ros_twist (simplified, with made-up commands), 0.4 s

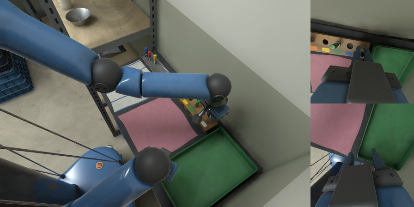R 413 -143 88, 22 17 -96, 63 -78 1, 56. L 669 -36 75, 24 4 -97, 16 -99 0, 14. Base. Camera 340 -272 695, 19 51 -84, 93 -37 -1

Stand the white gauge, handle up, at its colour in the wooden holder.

right_twist: {linear: {x: 0.000, y: 0.000, z: 0.000}, angular: {x: 0.00, y: 0.00, z: 0.00}}
right_gripper: {position: 0.056}
left_twist: {linear: {x: 0.000, y: 0.001, z: -0.024}, angular: {x: 0.00, y: 0.00, z: 0.00}}
left_gripper: {position: 0.008}
cmd_vel: {linear: {x: 0.000, y: 0.000}, angular: {z: 0.000}}
